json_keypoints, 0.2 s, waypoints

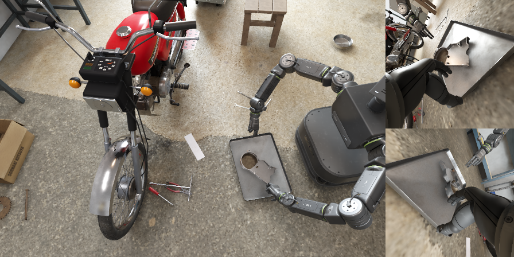R 498 -209 107, 30 0 -95, -1 100 0, 59, tips 13 3 105, 20 75 106, 6 75 105, -8 33 56, -18 33 50. L 494 207 107, 30 0 -95, 0 100 0, 60, tips 13 -3 105, 20 -76 105, 5 -75 105, -8 -34 56, -18 -32 50. Base. Camera 883 484 1551, 0 -48 -88, -99 15 -7
{"right": {"points": [462.0, -209.2, 221.7, 499.0, -248.5, 107.4, 497.9, -169.1, 107.4], "thumb": [12.9, 3.3, 104.6], "index": [19.9, 75.2, 105.7], "middle": [5.6, 75.4, 105.4], "ring": [-8.5, 33.4, 55.7], "little": [-17.8, 32.9, 49.9]}, "left": {"points": [458.1, 207.0, 221.3, 493.8, 246.7, 106.7, 494.2, 167.1, 106.8], "thumb": [12.8, -3.4, 104.5], "index": [20.1, -75.6, 105.0], "middle": [5.4, -75.4, 105.4], "ring": [-8.0, -33.6, 55.8], "little": [-17.6, -32.5, 50.4]}, "base": [0.0, 0.0, 0.000]}

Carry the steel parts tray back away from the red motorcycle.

{"right": {"points": [462.2, -208.8, 281.2, 498.7, -247.9, 166.6, 497.5, -168.1, 166.8], "thumb": [13.0, 3.0, 104.6], "index": [19.9, 75.5, 105.7], "middle": [5.6, 75.7, 105.4], "ring": [-8.5, 33.5, 55.8], "little": [-18.1, 33.3, 49.8]}, "left": {"points": [458.7, 207.1, 280.7, 494.0, 246.9, 166.0, 494.3, 166.9, 166.2], "thumb": [12.8, -3.1, 104.5], "index": [20.1, -75.9, 105.0], "middle": [5.3, -75.7, 105.4], "ring": [-8.1, -33.7, 55.1], "little": [-17.9, -32.8, 49.8]}, "base": [-0.1, 0.0, 0.000]}
